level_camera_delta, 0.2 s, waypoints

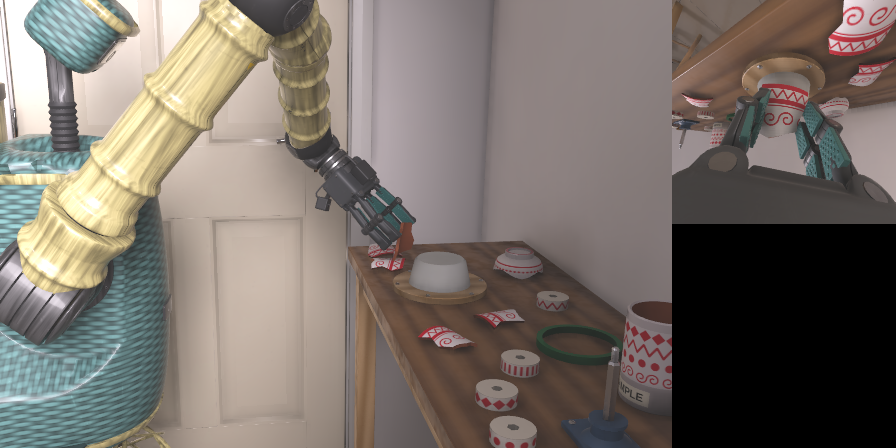R 107 354 1323, 68 69 -24, 53 -23 82, 46. Camera 459, 0 25 97, 100 0 0

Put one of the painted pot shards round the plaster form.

R498507505491488501492
